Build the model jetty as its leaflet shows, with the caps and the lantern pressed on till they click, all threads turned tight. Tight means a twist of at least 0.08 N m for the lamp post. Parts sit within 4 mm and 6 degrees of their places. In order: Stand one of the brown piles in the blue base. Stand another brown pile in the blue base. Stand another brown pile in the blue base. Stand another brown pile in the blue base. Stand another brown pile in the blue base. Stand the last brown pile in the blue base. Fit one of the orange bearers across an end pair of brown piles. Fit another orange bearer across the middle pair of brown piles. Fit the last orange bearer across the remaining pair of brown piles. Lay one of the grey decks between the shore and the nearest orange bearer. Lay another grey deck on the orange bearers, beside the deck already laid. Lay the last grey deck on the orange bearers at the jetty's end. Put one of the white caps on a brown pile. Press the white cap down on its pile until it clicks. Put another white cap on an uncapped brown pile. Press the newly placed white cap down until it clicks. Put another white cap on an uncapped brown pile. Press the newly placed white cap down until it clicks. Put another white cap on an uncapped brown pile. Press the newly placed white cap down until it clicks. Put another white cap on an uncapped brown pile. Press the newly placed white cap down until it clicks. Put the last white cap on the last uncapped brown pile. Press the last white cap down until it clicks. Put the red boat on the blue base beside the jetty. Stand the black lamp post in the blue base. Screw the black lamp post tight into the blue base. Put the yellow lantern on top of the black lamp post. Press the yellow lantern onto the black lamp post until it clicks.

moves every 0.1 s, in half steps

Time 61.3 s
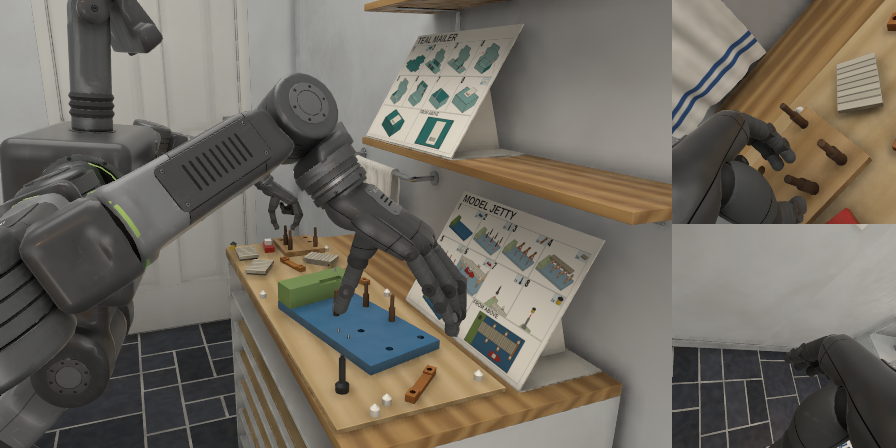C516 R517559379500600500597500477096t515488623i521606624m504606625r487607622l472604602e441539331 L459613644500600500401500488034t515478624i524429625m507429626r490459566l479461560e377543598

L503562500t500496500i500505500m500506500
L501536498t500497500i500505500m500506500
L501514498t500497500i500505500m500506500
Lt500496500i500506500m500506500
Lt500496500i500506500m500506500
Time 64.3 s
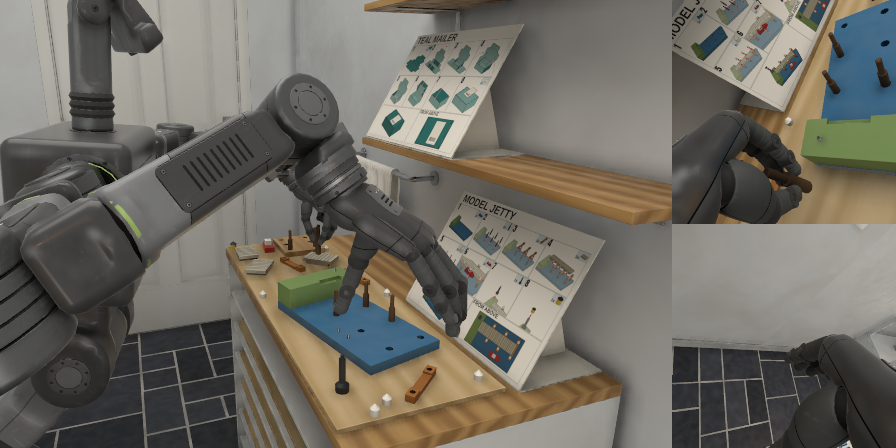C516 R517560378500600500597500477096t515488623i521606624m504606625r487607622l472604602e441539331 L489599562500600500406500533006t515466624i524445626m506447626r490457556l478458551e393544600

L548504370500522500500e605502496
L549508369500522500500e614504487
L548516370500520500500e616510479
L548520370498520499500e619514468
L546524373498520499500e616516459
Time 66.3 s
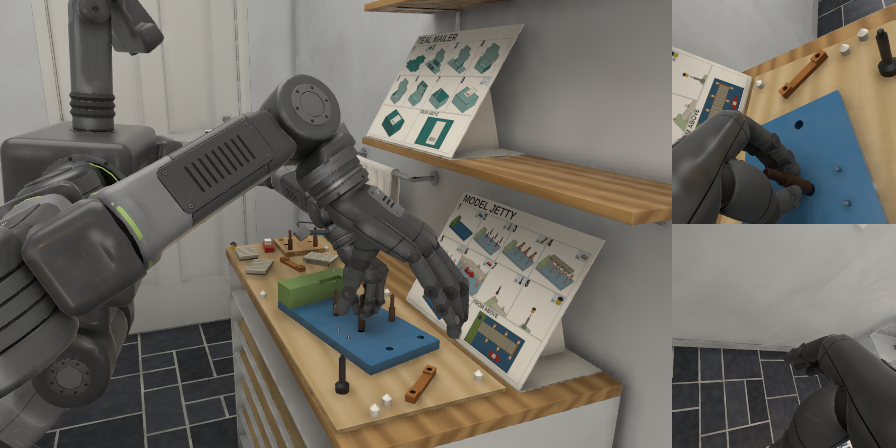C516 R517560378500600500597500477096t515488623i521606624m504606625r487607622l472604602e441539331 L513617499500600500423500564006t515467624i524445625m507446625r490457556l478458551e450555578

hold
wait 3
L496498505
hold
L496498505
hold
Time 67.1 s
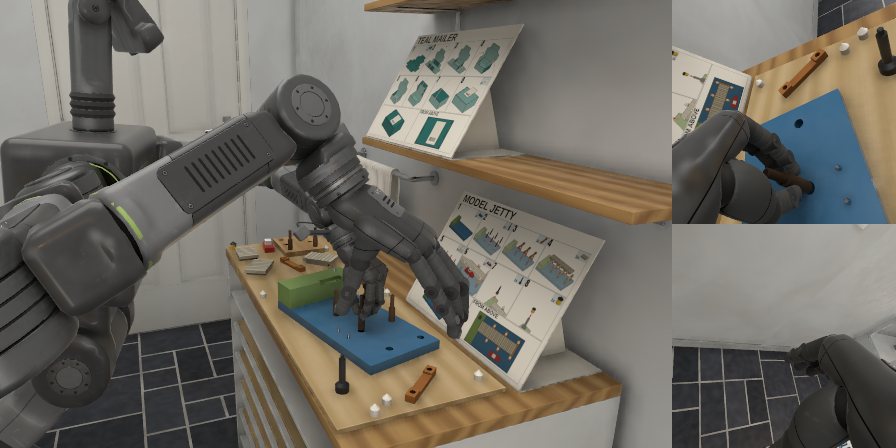C516 R517560378500600500597500477096t515488623i521606624m504606625r487607622l472604602e441539331 L513617499500600500423500564006t515467624i524445625m507446625r490457556l478458551e450555579

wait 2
L499500502
L499502502
L499506502
L499510502
L499510502
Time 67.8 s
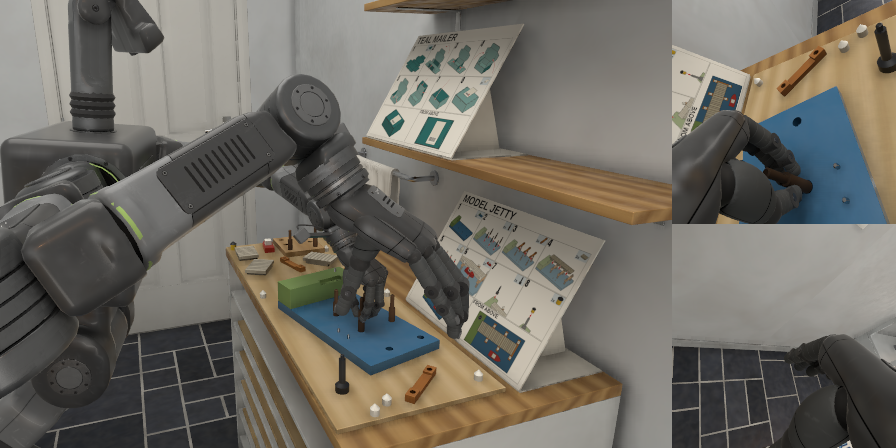C516 R517560378500600500597500477096t515488623i521606624m504606625r487607622l472604602e441539331 L513618499500600500423500564006t515467624i524445625m507446625r490457556l478458551e450556578

hold
hold
hold
L499508502t501494498i499504498m500503499
L499518502t500498500i500501500m500501500
L497516500t500501500i500499500m500499500
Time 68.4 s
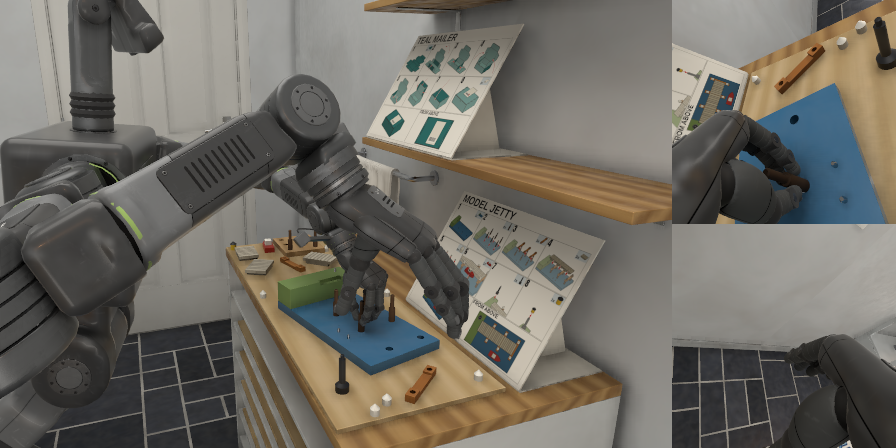C516 R517560378500600500597500477096t515488623i521606624m504606625r487607622l472604602e441539331 L513621499500600500423500564006t515467624i524445625m507446626r490457556l478458551e450557578

L499506502t500501500i500499500m500498500
L499498502t500502500i500498500m500498500
L498494503t500502500i500498500m500497500
L498478503t500506500i500492500m500493500r500501501l500501501
L498456503t500510500i500487500m500486500r500503503
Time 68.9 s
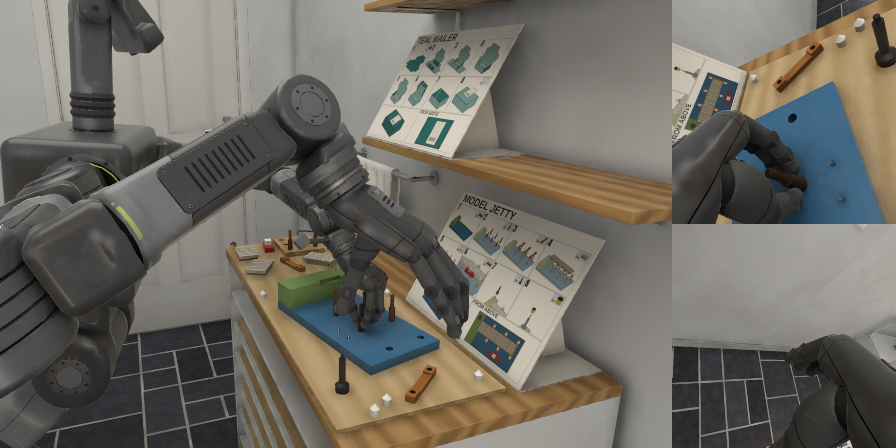C516 R517560378500600500597500477096t515488623i521606624m504606625r487607622l472604602e441539331 L513620499500600500423500564014t515470624i524441626m507442626r490458556l478458551e450557578

L497424510t500513500i500484500m500483500r500502506l501502505
L493406525500498500500t500509500i500489500l501501503
L485422567500492500500t500503500l501501506e451456546
L475460610500488500500r500500502e422468561
L468484638500486500500r500500502l500501504e400480566
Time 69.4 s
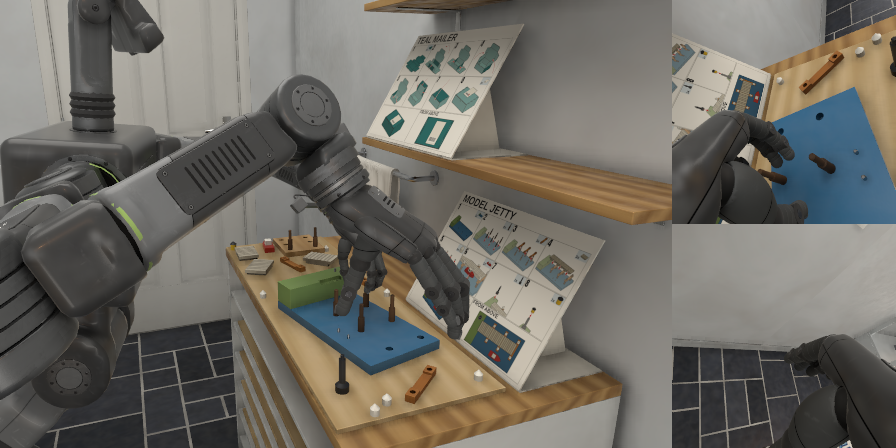C516 R517560378500600500597500477096t515488623i521606624m504606625r487607622l472604602e441539331 L511604511500600500420500560041t515481624i524426626m507425626r490460562l479461557e442548586

L466488641499486502500r500500502l500500502e396486558
L468488638499484502500r500500502e396488548
L468490638500484500500r500500502
L470492636500484500500r500500502
L470494636502484501500
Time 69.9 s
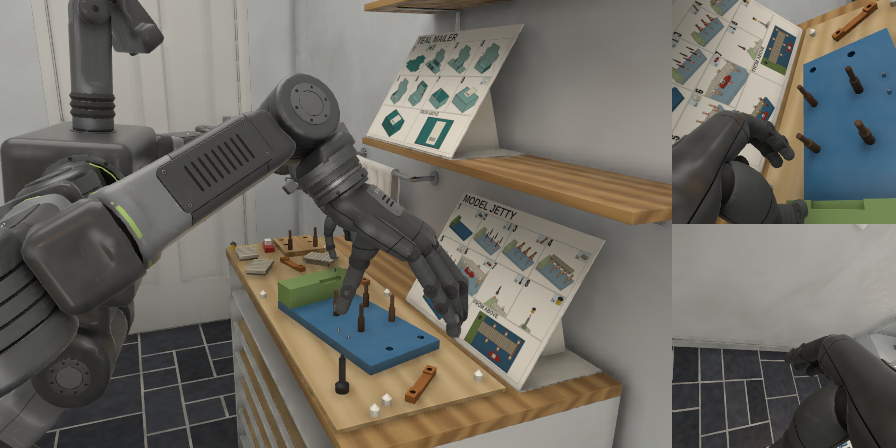C516 R517560378500600500597500477096t515488623i521606624m504606625r487607622l472604602e441539331 L503602545500600500413501549040t515481624i524426626m507425626r490460565l479461559e416546598

L470496639502484501500
L468498638500486500500
L469500641500486500500
L470502636500484500500
L471504635502484501500
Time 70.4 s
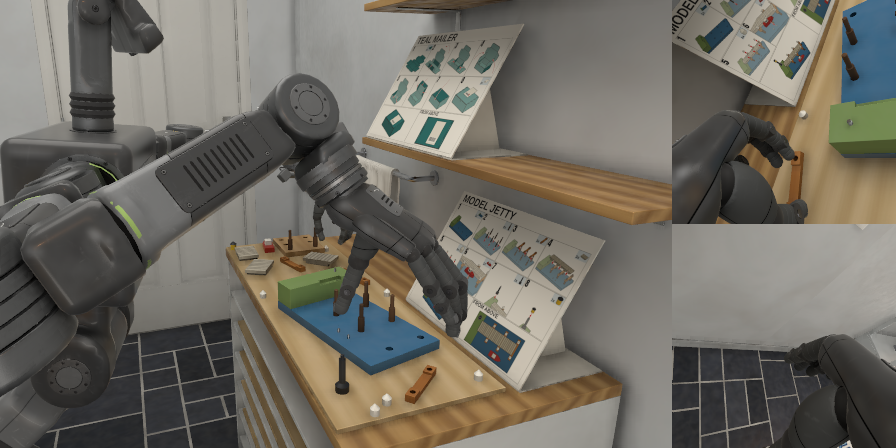C516 R517560378500600500597500477096t515488623i521606624m504606625r487607622l472604602e441539331 L495602579500600500407501538040t515481624i524426626m507425626r490460566l479461559e398545600

L471508637502484501500
L471510637500486500500
L470512636500486500500
L468512638500484500500
L471512635502484501500
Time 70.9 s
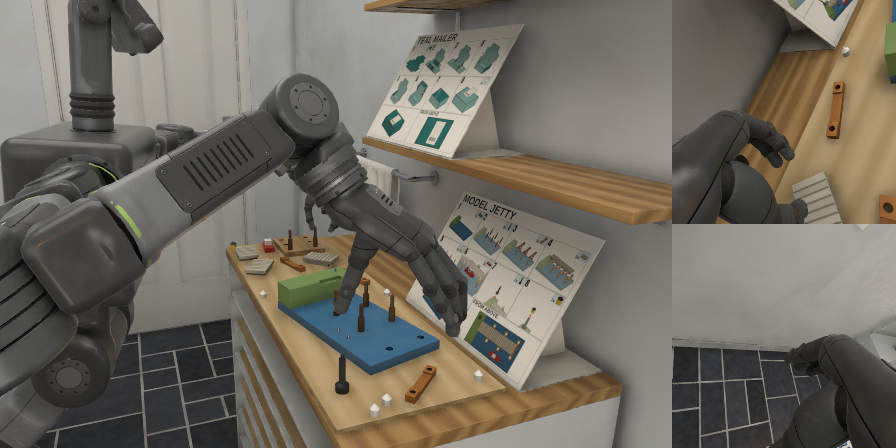C516 R517560379500600500597500477096t515488623i521606624m504606625r487607622l472604602e441539331 L488604613500600499403500525040t515481624i524426626m507425626r490460566l479461559e392545600

L472514630502486501500e522500502
L474514621502486501500
L480508594503488500500
L488508561
L495502529
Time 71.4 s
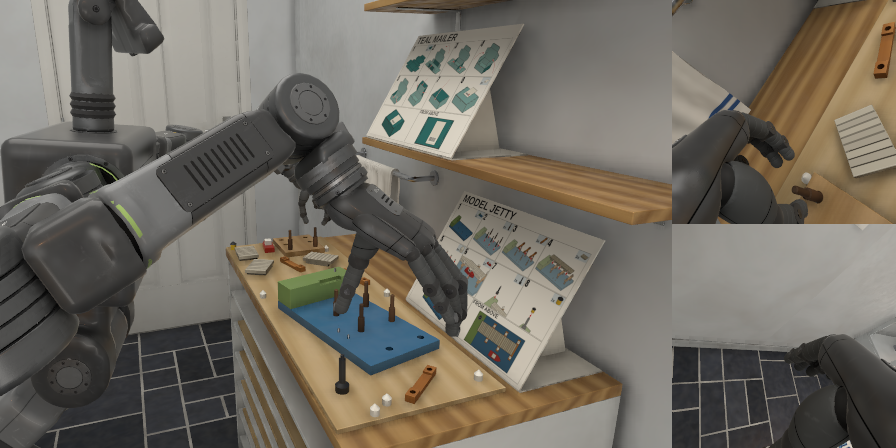C516 R517559379500600500597500477096t515488623i521606624m504606625r487607622l472604602e441539331 L482608639500600500401500515040t515481624i524426626m507425626r490460566l479461559e398546600

L497500510500498500500
hold
hold
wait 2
L501498498
L502498497
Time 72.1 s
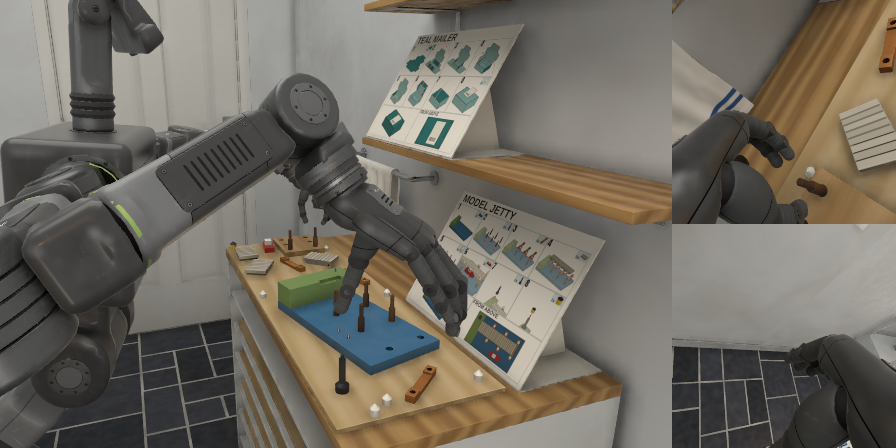C516 R517560379500600500597500477096t515488623i521606624m504606625r487607622l472604602e442539331 L482608640500600500401500514040t515481624i524426626m507425626r490460566l479461559e399546600

hold
hold
hold
L500530497t500495500i500506500m500506500
L500562497503500500500
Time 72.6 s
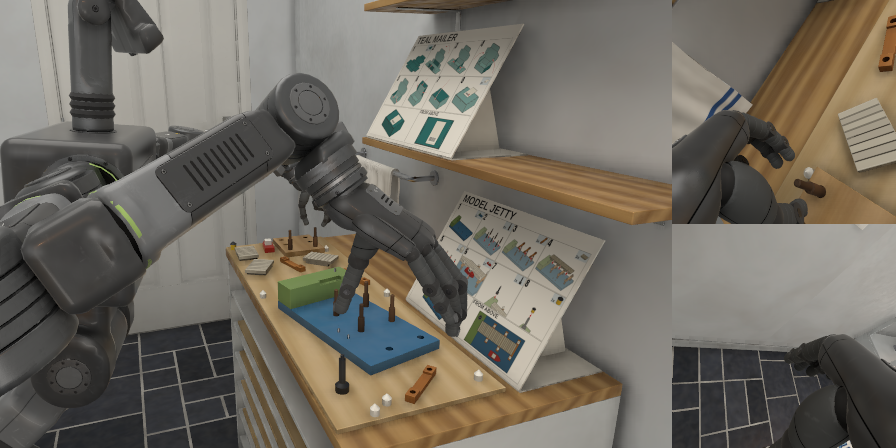C516 R517559379500600500597500477096t515488623i521606624m504606625r487607622l472604602e441539331 L482611640500600500401500514036t515479624i524428626m507428626r490460566l479461559e399546600

L500576497t500495500i500506500
L501562498t500496500i500506500m500506500
L500534500500500500500t500496500i500506500m500506500
L498512499t500496500i500506500m500506500
Lt500496500i500506500m500506500
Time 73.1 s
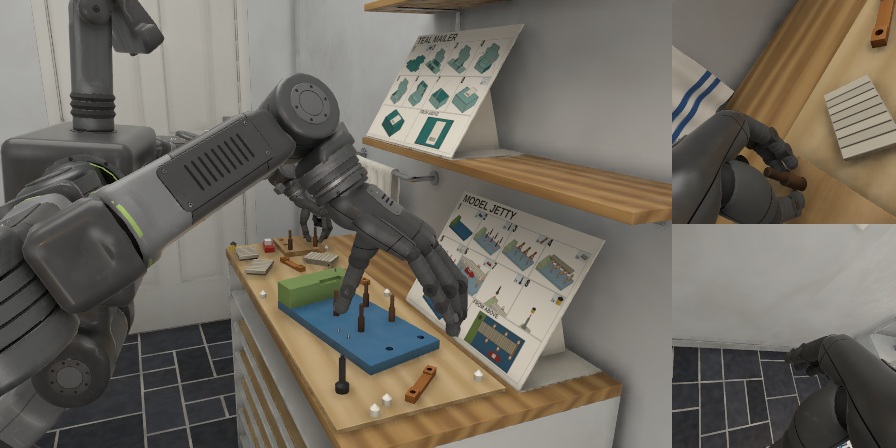C516 R517560379500600500597500477096t515488623i521606624m504606625r487607622l472604602e441539331 L482622640500600500401500514020t515472624i524437626m507437626r490460566l479461559e402550600

Lt500496500i500506500m500506500
Lt500496500i500506500m500506500
Lt500495500i500507500m500506500
Lt500495500i500507500m500506500
L501498498t500495500i500506499m500506499
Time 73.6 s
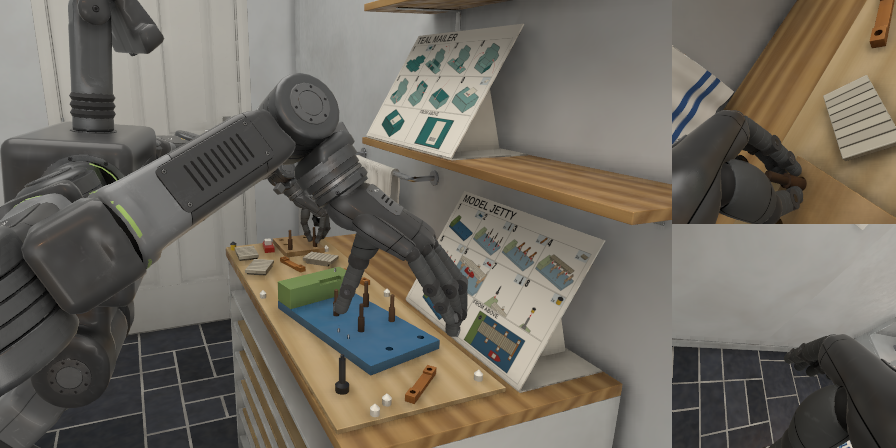C516 R517560379500600500597500477096t515488623i521606624m504606625r487607622l472604602e441539331 L482622640500600501401500514008t515468625i524446627m507445626r490460566l479461559e402550600

Lt500496499i499503499m499502499
L501496498t501490497i498504498m499504497r500500498l500500498
L500486500t501484494i498506497m499506496r500500497
L500470500l501500497
L500448500t501485495i498509497m500508497r500500497
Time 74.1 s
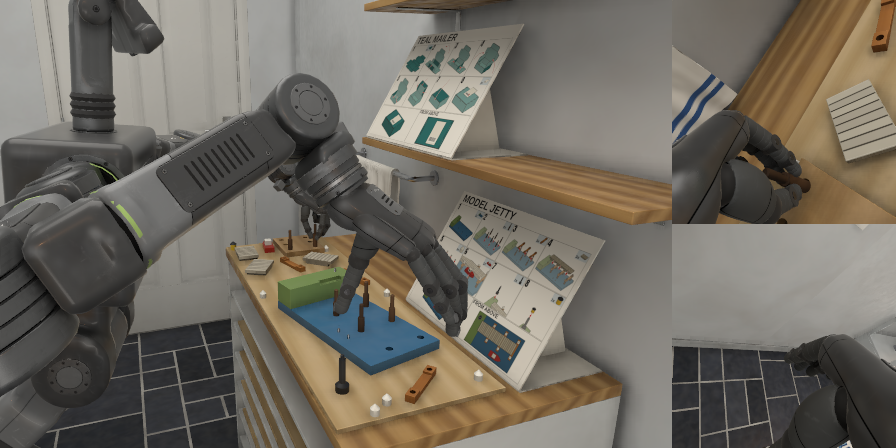C516 R517560379500600500597500477096t515488623i521606624m504606625r487607622l472604602e441539331 L482620640500600501401500515005t515465624i524446626m506445625r490460563l479461557e401550600

L503432492r500500497l501499498
L514432465m499509496l501500498
L527444430r500500497l500500498
L543464396
L549478379r500499497l500500498
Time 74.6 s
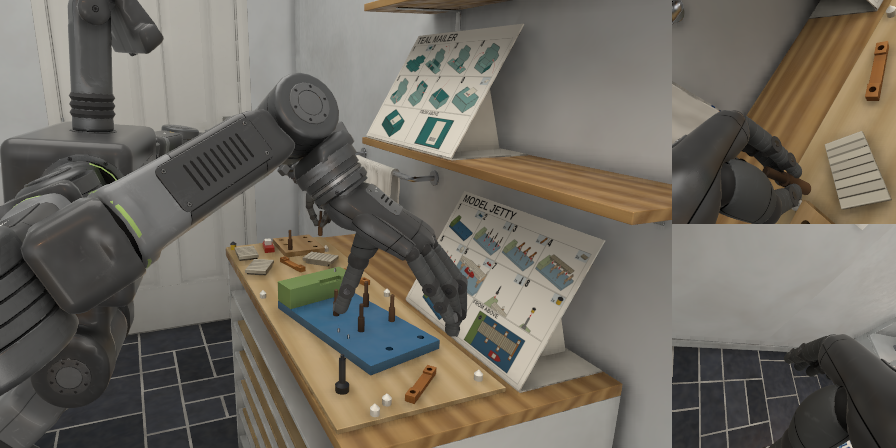C516 R517559379500600500597500477096t515488623i521606624m504606625r487607622l472604602e442539331 L488606625500600501401500515004t515466624i524447626m505446626r490460559l479460554e395545600

L553488371500502500500e502490501
L553490367r500499498l500499498
L555492368
L553494367497500500500
L553492367r499499499l500499499
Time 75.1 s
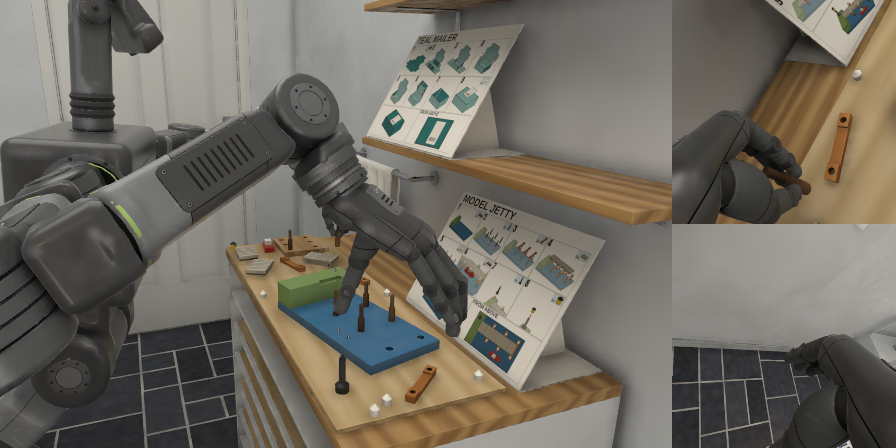C516 R517560379500600500597500477096t515488623i521606624m504606625r487607622l472604602e442539331 L501604593500600501401500515004t515466624i524448626m505446626r490459557l478459552e400544600

L553492367
L555492368e574496489
L554492369r500498499
L554490369500502500500
L551494370
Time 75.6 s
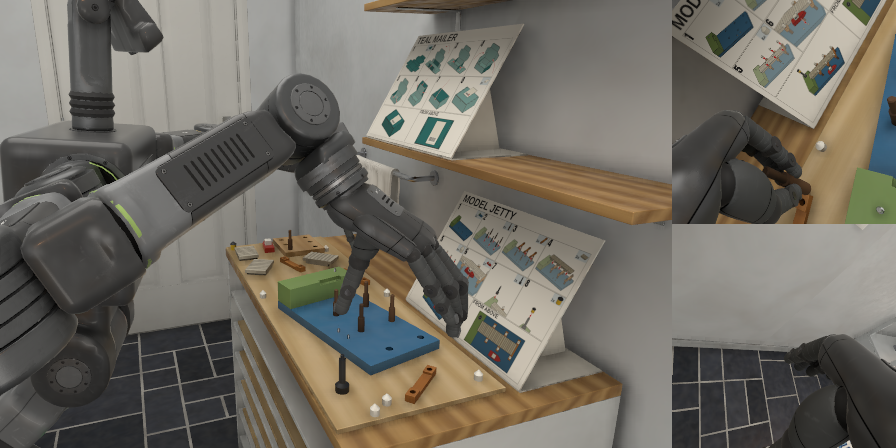C516 R517560378500600500597500477096t515488623i521606624m504606625r487607622l472604602e441538331 L515602561500600501401499516004t515466624i524448626m505446626r490457556l478458551e418544597

L551492370e594500467
L552492368e599498458
L554490369e602498448
L554490369e602500438
L553492371e598500430
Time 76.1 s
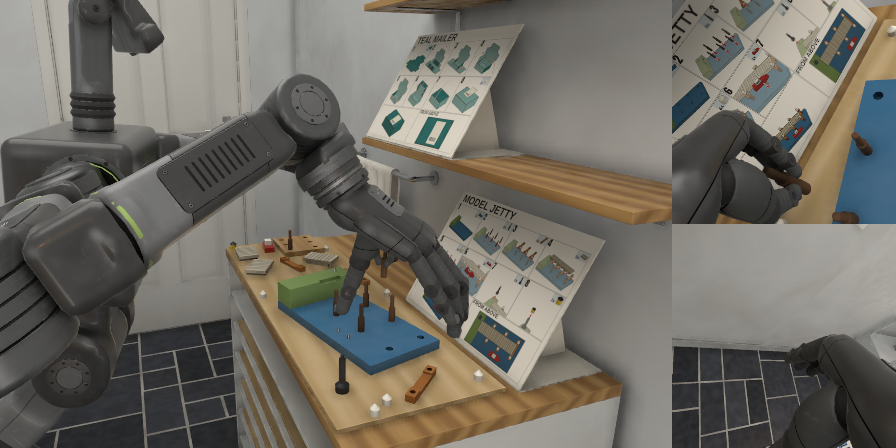C516 R517560378500600500597500477096t515488623i521606624m504606625r487607622l472604602e441539331 L528601528499600501401499516004t515466624i524448626m505446626r490457556l478458551e442545586

L550496371e594502421
L550514371e588512414
L547534382e579522409
L545552388498502499500t500486496e568532406
L538560403e555536413
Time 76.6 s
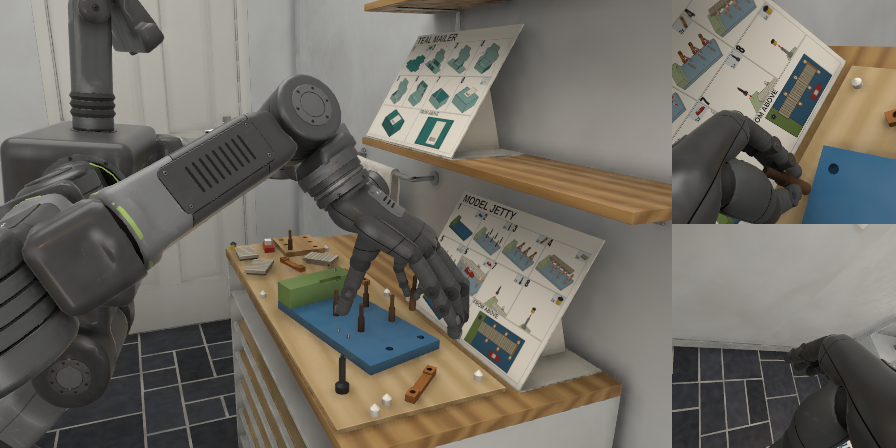C516 R517560378500600500597500476096t515488623i521606624m504606625r487607622l472604602e441539331 L540608498499600500401499517004t515466624i524448626m505446626r490457556l478458551e464548564

L524558437
L510548475
L501528498
hold
hold
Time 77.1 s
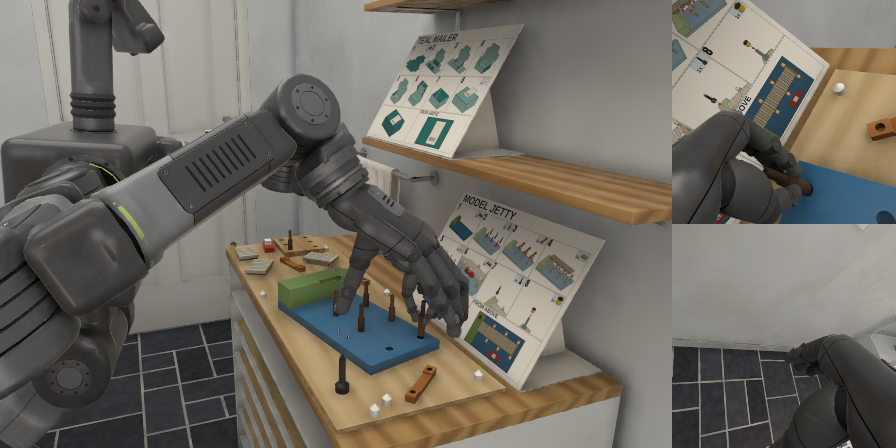C516 R517560378500600500597500477096t515488623i521606624m504606625r487607622l472604602e442539331 L543616492500600500401500517004t515466624i524448626m505446626r490457556l478458551e468554556

hold
hold
hold
L495498503
hold
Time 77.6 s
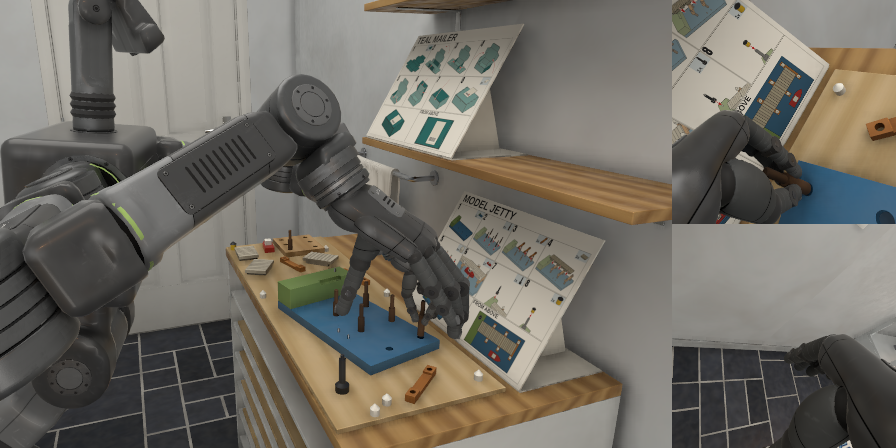C516 R517560378500600500597500477096t515488623i521606624m504606625r487607622l472604602e442539331 L542616492500600500401500517004t515466624i524448626m505446626r490457556l478458551e468554556

L496496505
hold
hold
hold
L500500500
L500502500
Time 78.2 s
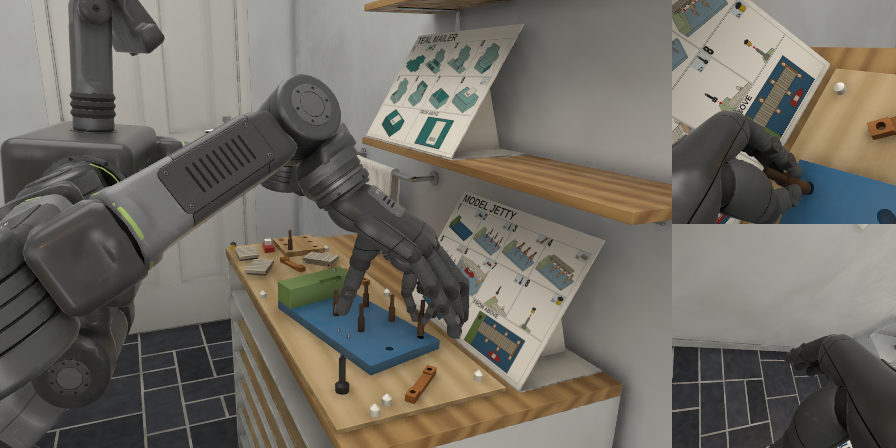C516 R517560378500600500597500477096t515488623i521606624m504606625r487607622l472604602e442539331 L543616493500600500401500517004t515466624i524448626m505446626r490457556l478458551e467554557

L500508500t500486495i497509496
L500512500
L499510502
L497504500
Lt500488496i499507497m501507496
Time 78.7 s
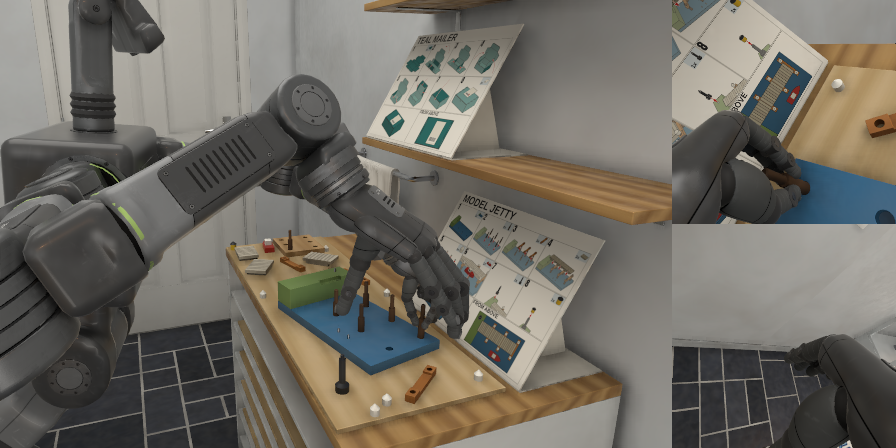C516 R517560378500600500597500477096t515488623i521606624m504606625r487607622l472604602e442539331 L543619492500600500401500517004t514466624i523448625m505446626r490457556l478458551e468555556

Lt500490497i499506498m501506497
L499498502
hold
hold
L497508500t500495499i499503499m500503499
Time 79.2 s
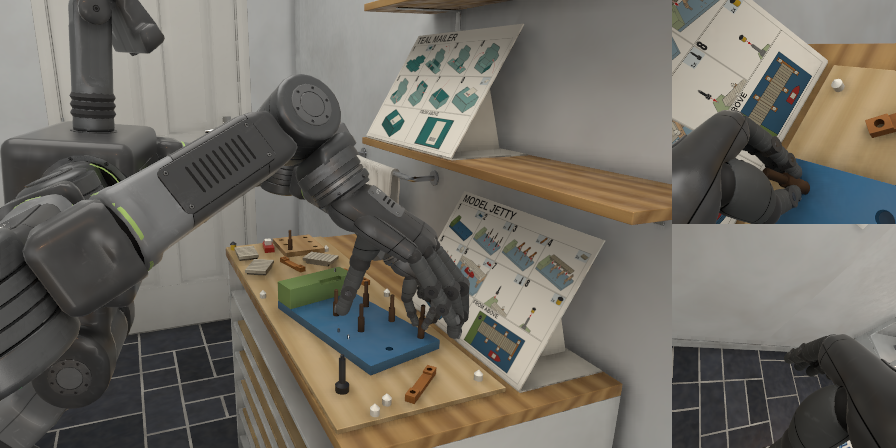C516 R517560378500600500597500477096t515488623i521606624m504606625r487607622l472604602e442539331 L543619492500600500401500517005t514466624i524448626m507445626r490457556l478458551e468555556

L497516500t500499500i500500499m500501500
L497516500t500501500i500499500m500499500
L499506502t500501500i500498500m500498500
L499498502t500502499i500498500m500497499
L498492503t500502500i500497500m500497500
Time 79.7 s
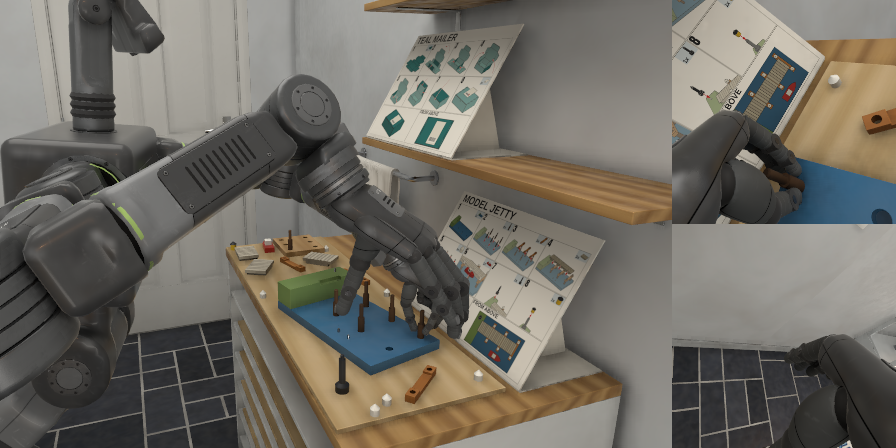C516 R517560378500600500597500477096t515488623i521606624m504606625r487607622l472604602e442539331 L543622492500600500402500517010t514469624i524445626m507442626r490457556l478458551e468557556

L498476503t501508500i500487500m500490500r500502503l500501501
L499456504t501512500i500483500m500486500r500501503l501502505
L493426512t501513500i499483500m499486500r500502507l500501504e498458516
L482408526t500507500r500500504l500501503e490446533
L462422564t500501500r500501502l500500502e463452567
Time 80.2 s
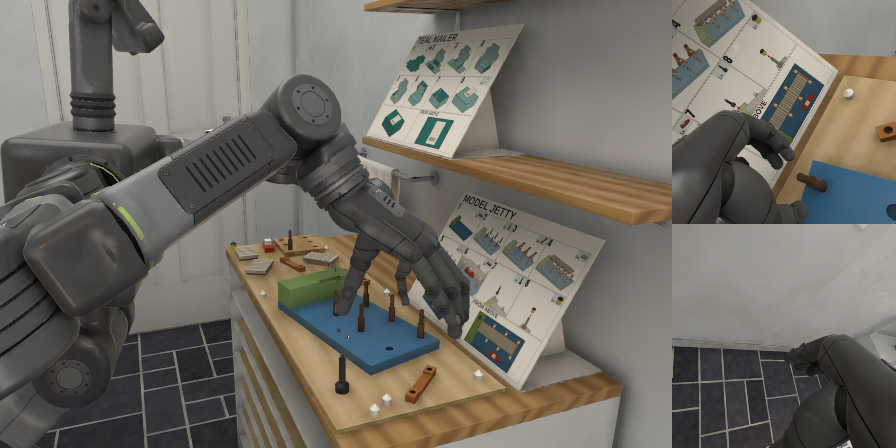C516 R517560378500600500597500477096t515488623i521606624m504606625r487607622l472604602e441539331 L541607496500600500401500517041t515482624i524426626m506426626r490459562l478460555e466550559

L441462601t500499500r500500502e439476592
L430484625500498500500l501500502e420488602
L427490626r500500502e408492598
L428488624r500500502l500500502e400492589
L430488623l500500502e394490580
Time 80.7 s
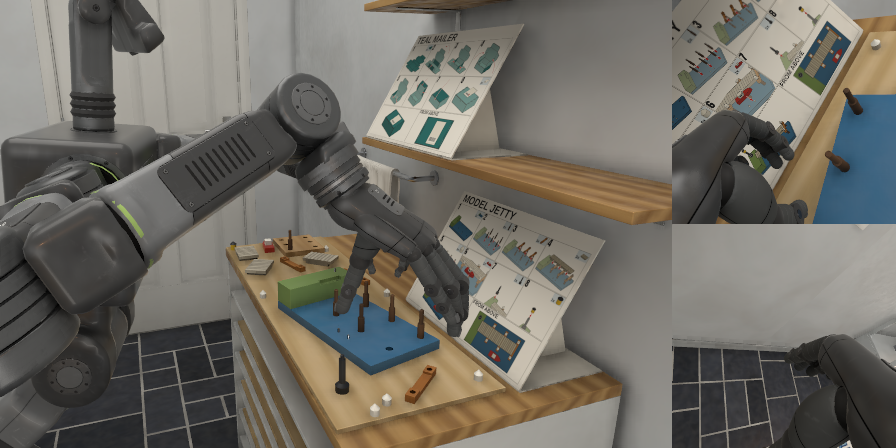C516 R517560378500600500597500477096t515488623i521606624m504606625r487607622l472604602e441539331 L524603525501600500401501516040t515481624i523426626m506426626r490459564l478460558e447546583

L427492626e388490572
L428492624r500501501
L428496624
L430498625
L430500623502498501500
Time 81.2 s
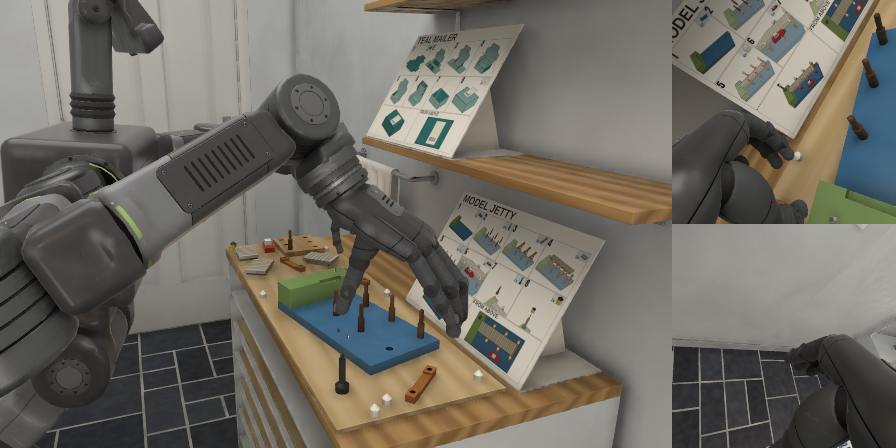C516 R517560378500600500597500477096t515488623i521606624m504606625r487607622l472604602e441539331 L507602556500600500401500516040t515481624i523426626m506426626r490460566l478460559e417544598

L431500624
L430502623
L429504627
L430506625499500502500
L432506622
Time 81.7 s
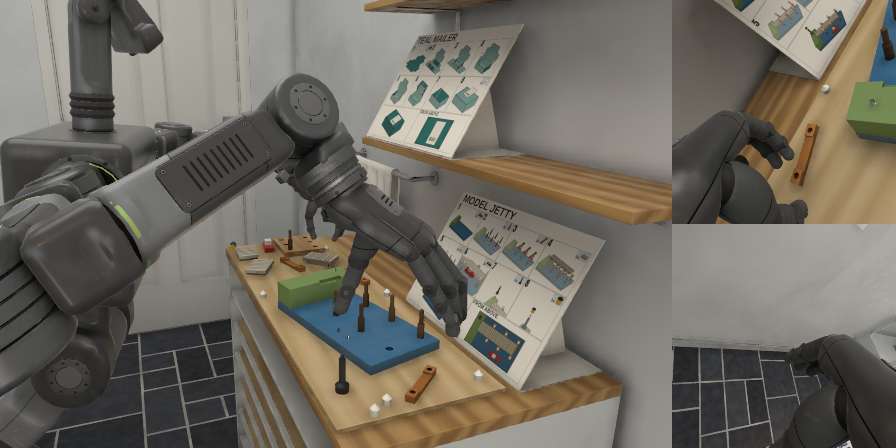C516 R517560378500600500597500477096t515488623i521606624m504606625r487607622l472604602e441539331 L490603586500600500401500515040t515481624i523426626m506426626r490460566l478460559e391544600

L431508624
L430512625
L430512625
L431514624502498501500
L435512619
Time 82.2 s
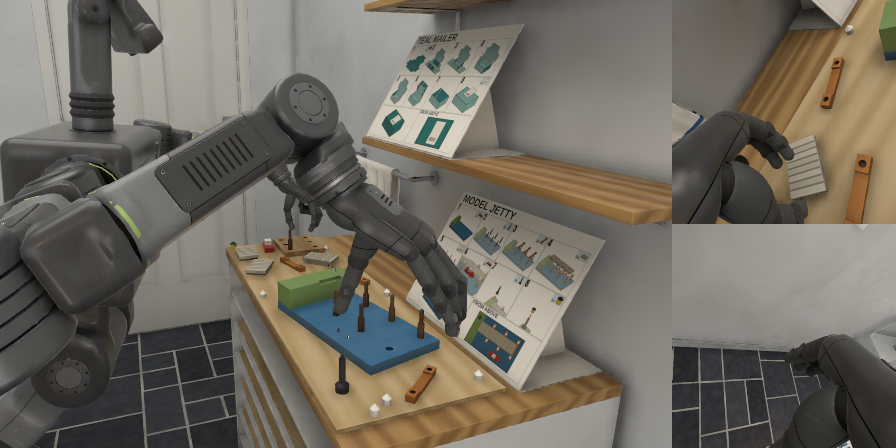C516 R517559379500600500597500477096t515488623i521606624m504606625r487607622l472604602e441539331 L472606617500600500401500514040t515481624i523426626m506426626r490460566l478460559e378542599

L438512609e487506497
Re500498500 L452510584
L470508555e499504502
L486500527e500500503
L495502509500500500500e502504501
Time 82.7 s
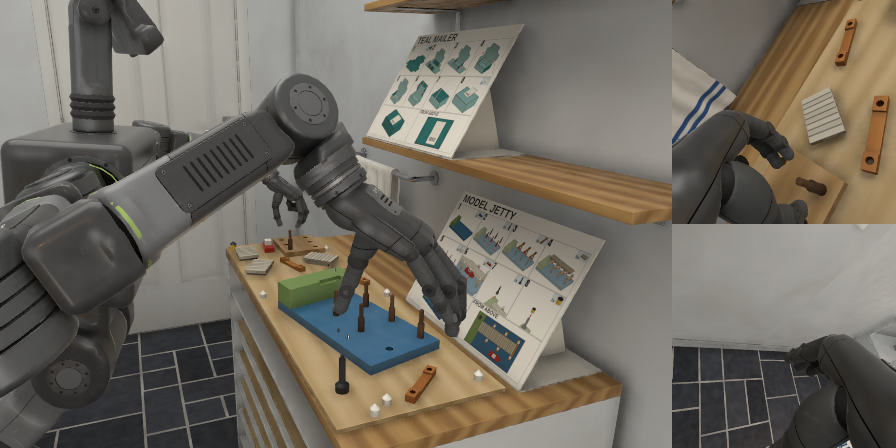C516 R517560379500600500597500477096t515488623i521606624m504606625r487607622l472604602e442539331 L463608633500600500401500514040t515481624i523426626m506426626r490460566l478460559e377543598

Le500500500
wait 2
L501498498
hold
L502500497
hold
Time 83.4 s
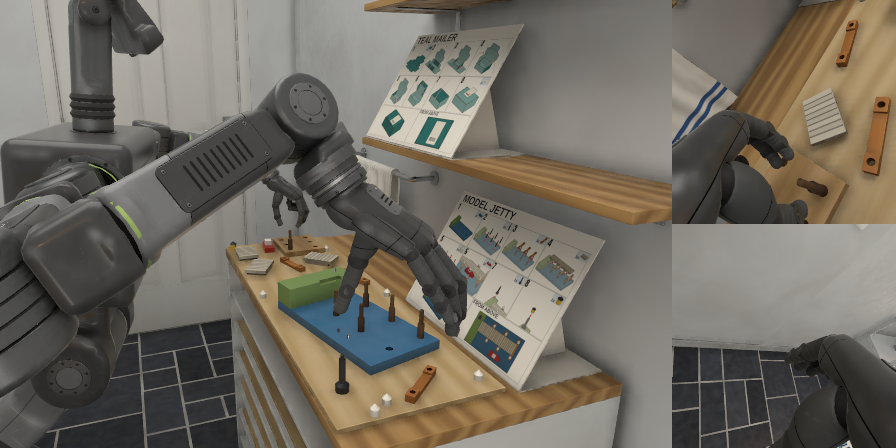C516 R517559379500600500597500477096t515488623i521606624m504606625r487607622l472604602e442539331 L463608633500600500401500514040t515481624i523426626m506426626r490460566l478460559e377543598

hold
L501498498
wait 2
L501530498t500495500i500506500m500506500
L501562498
L501576498t500495500i500506500m500506500
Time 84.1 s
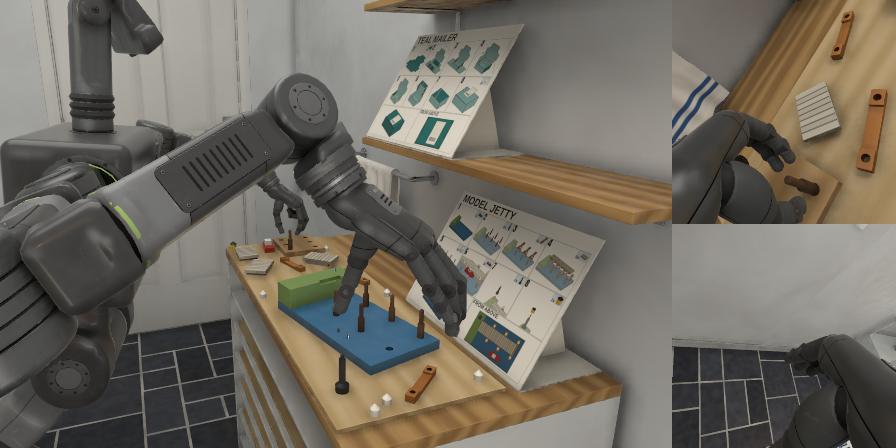C516 R517559379500600500597500477096t515488623i521606624m504606625r487607622l472604602e442539331 L464616632500600500401500514031t515477624i523431626m506431626r490460566l478460559e379543599

L501562498502500501500t500496500i500506500m500506500
L501536498t500496500i500506500m500506500
Lt500496500i500506500m500506500
Lt500495500i500507499m500506499
Lt500495500i500506500m500506500
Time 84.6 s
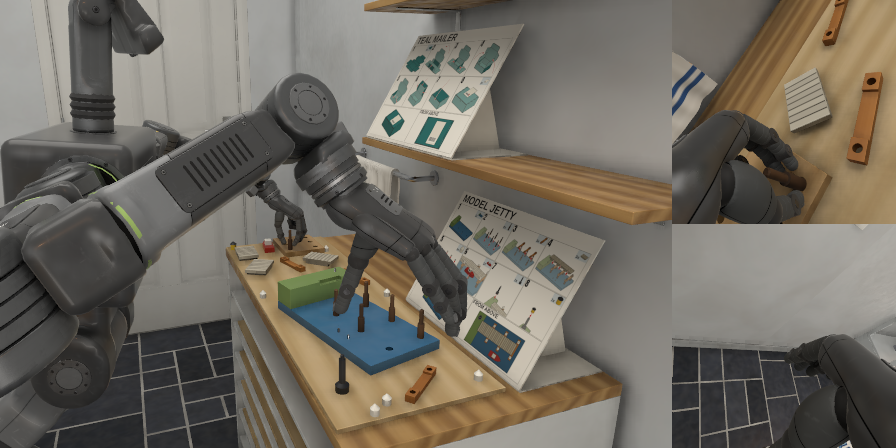C516 R517559379500600500597500477096t515488623i521606624m504606625r487607622l472604602e442539331 L463622632499600501401499514017t515471624i524440625m506439626r490460566l478460559e381544599

Lt500495500i500506500m500506500
Lt500495500i500505500m500505500
Lt500495500i500506500m500506500
Lt500499500i500506500m500506500
Lt500494498i499503499m500503498
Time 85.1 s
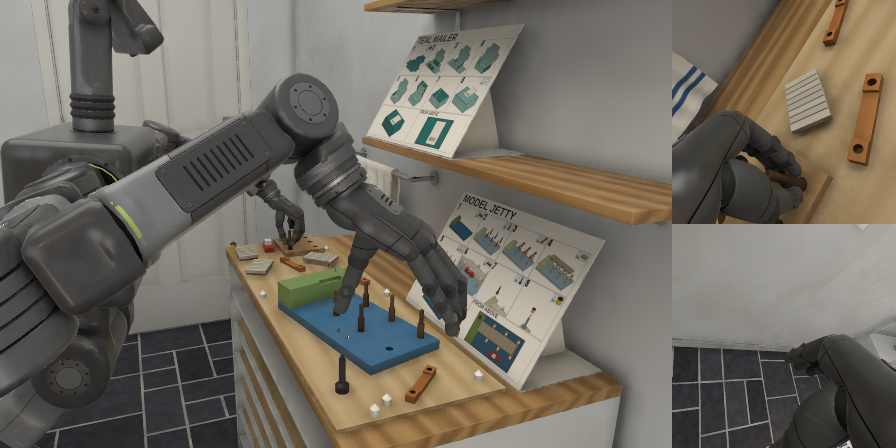C516 R517559379500600500597500477096t515488623i521606624m504606625r487607622l472604602e442539331 L464622632500600501401500514007t515468625i524446627m506446627r490460566l478460559e381544599

L500498500t501488496i499504497m500504496r500500497l501500498
L500488500
L501472498t501489497r500500497l501500497
L501448498r500500497
L502434494i498505498m500505498r500500497l500500498
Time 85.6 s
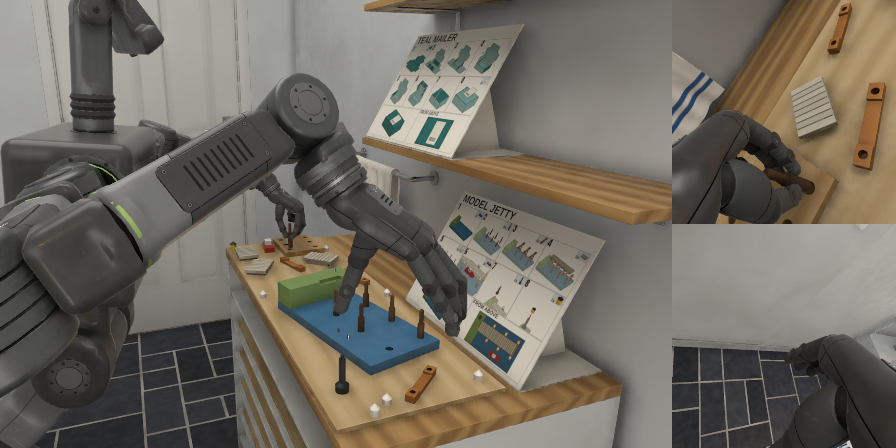C516 R517559379500600500597500477096t515488623i521606624m504606625r487607622l472604602e442539331 L464615632500600501401499514006t516465624i524445625m506445625r490460562l479460556e380543599

L513432467r500500497l500500498
L527444433m499506498r500500497l500500498
L541460402500502500500t501490497m499506497l500499498
L547476385t501489496i499506498r500499497l500499498
L550484377t501487496m500506497l500499498
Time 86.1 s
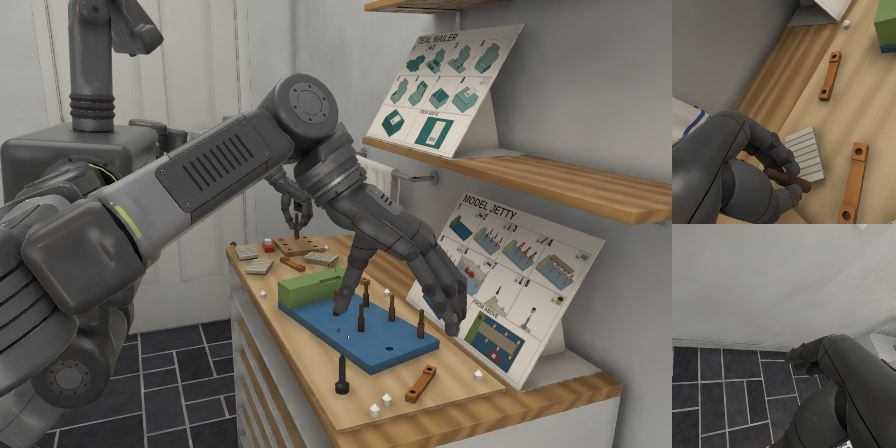C516 R517559379500600500597500477096t515488623i521606624m504606625r487607622l472604602e442539331 L471605613500600501401499515005t516466624i524445625m506445625r490460558l479459553e375542598

L554486372l500499498
L553486374i499507498r499499499
L553486374497500500500l500499499
L552486375
L553486374r500498499e563508511
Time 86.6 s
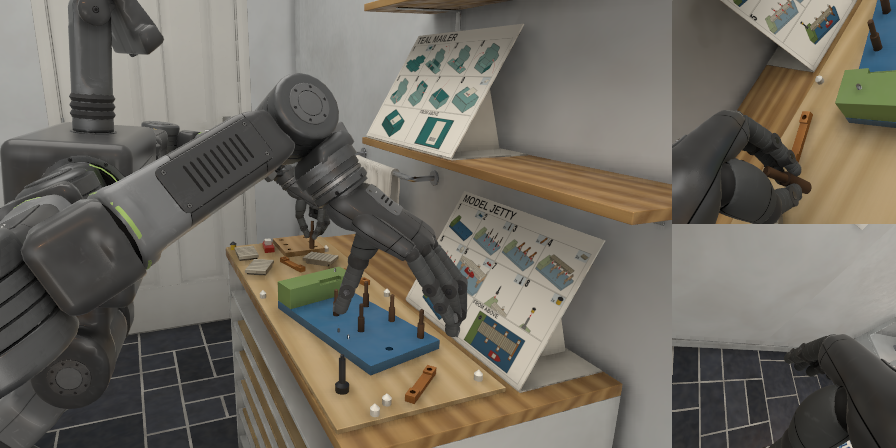C516 R517560378500600500597500477096t515488623i521606624m504606625r487607622l472604602e442539331 L484602582500600501401499515005t516465624i524446625m506445625r490459556l478458551e383543600

L552486375e577502509
L552486375e588498505
L552488375500502500500
L552492375
L552494375
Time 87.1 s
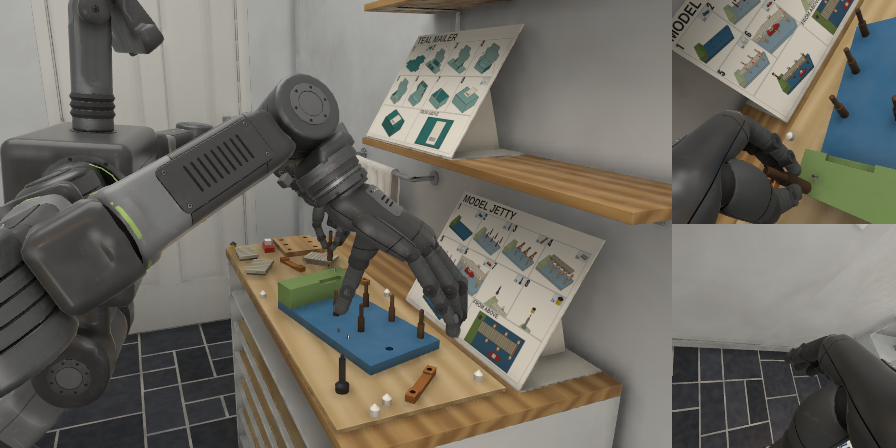C516 R517560378500600500597500477096t515488623i521606624m504606625r487607622l472604602e442539331 L497599551499600501401499516005t516465624i524446625m506445625r490457556l478458551e406543600

L550500374
L550502374e626504462
L549502376
L550500377
L549502379
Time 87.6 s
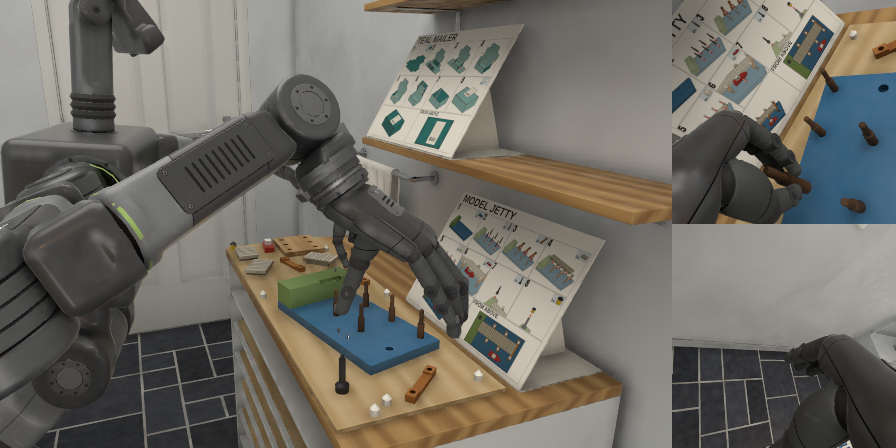C516 R517560378500600500597500477096t515488623i521606624m504606625r487607622l472604602e442539331 L510600520499600501401499516005t516465624i524446625m506445625r490457556l478458551e436545590

L550506377e612510418
L549512379e603508413
L547524382500502497500e593514407
L546538383e582524404
L541550395
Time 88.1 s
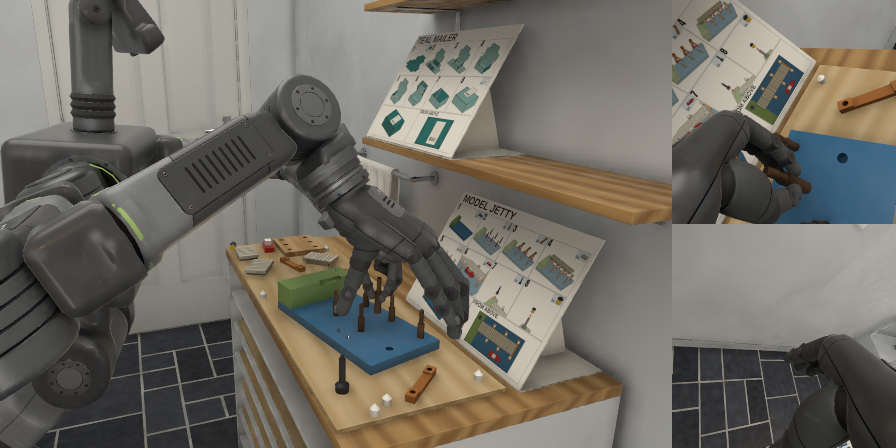C516 R517560378500600500597500476096t515488623i521606624m504606625r487607622l472604602e442539331 L521605493500600501401499517005t516465624i524446625m506445625r490457556l478458551e461549568

L535556410500500500500
L522554443
L508542476
L500526497
hold
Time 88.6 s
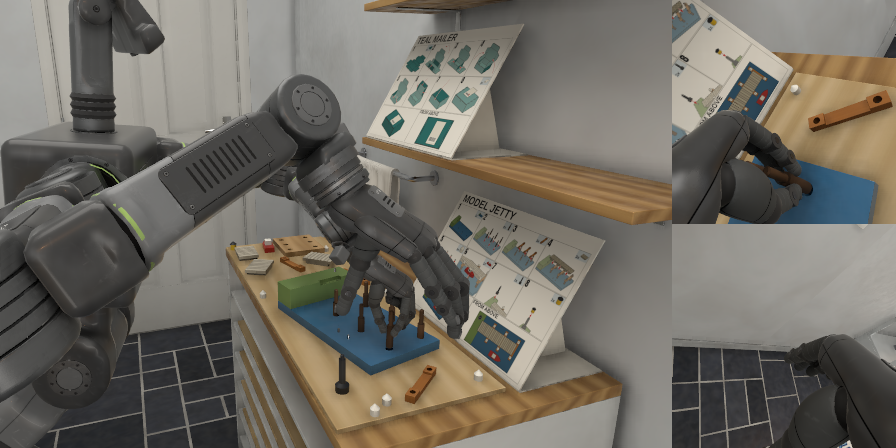C516 R517560378500600500597500477096t515488623i521606624m504606625r487607622l472604602e442539331 L526616480499600501401499517005t516465624i524446625m506445625r490457556l478458551e468556556

hold
hold
hold
hold
L496498505
